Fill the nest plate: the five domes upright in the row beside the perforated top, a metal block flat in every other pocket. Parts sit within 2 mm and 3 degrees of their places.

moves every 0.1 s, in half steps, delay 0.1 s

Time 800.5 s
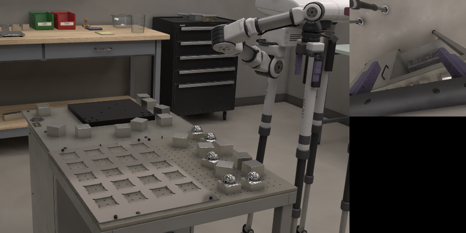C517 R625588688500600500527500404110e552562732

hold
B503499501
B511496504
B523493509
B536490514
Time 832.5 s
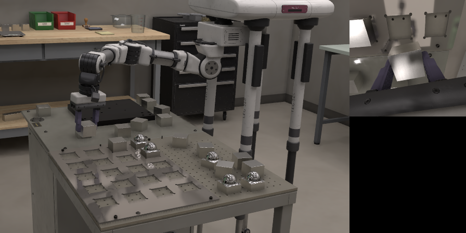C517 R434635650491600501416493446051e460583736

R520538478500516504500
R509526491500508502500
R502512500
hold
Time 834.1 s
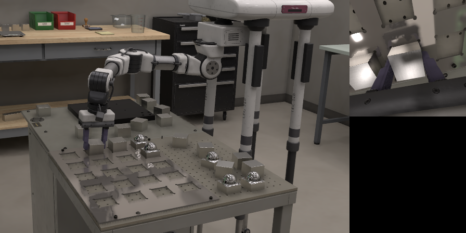C517 R438647646495600499410495456051e460590734

R500504500497500494500
R502500498
hold
R500500500
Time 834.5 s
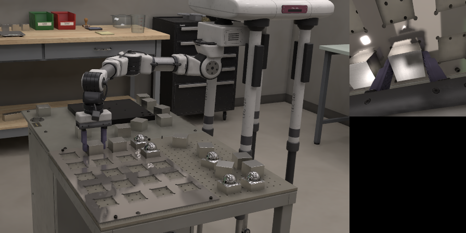C517 R438647645500600497410499456066e460591735

hold
hold
hold
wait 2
R497480506
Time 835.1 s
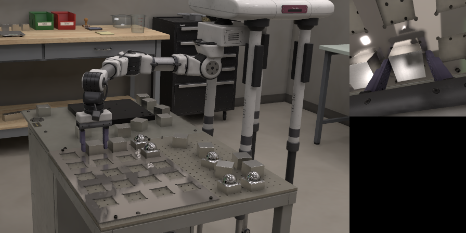C517 R438647646500600497410499456066e460591735

R491460513
R476446534
R464448554
R450456575
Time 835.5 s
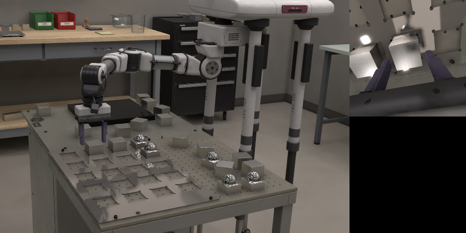C517 R434638652499600497410498456066e458586741

R444468589
R437480596
R437486596
R437492596
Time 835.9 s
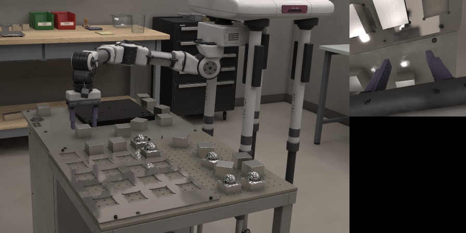C517 R422633671499600497410498456066e453583757

R439496596502498498500
R437500596
R439500596
R439500596
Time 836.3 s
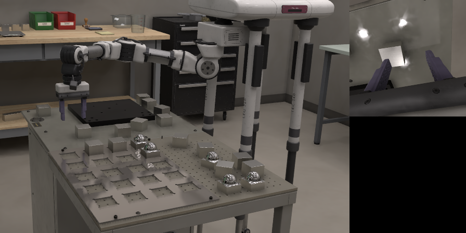C517 R410633688500600498411499455066e452583771

R439500596
R437502596
R437502596
R437502596
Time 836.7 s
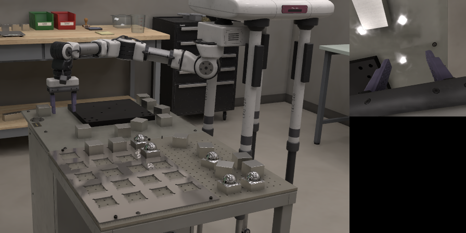C517 R396633710500600498411499455066e452583782

R437500596
R439502596
R439502596
R439504596502500498500
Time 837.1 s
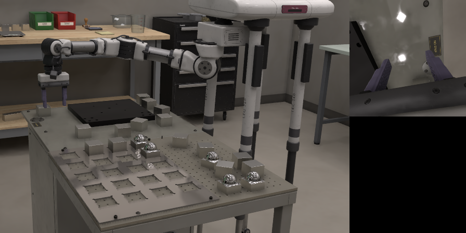C517 R385633728500600498411499455066e452584788

R440506594
R447510583
R454512570
R469512549
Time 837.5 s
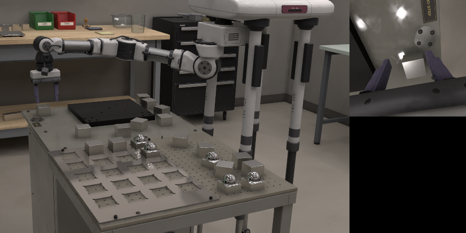C517 R373634746501600499411500455066e452586787

R481514530
R491510513
hold
R500500500
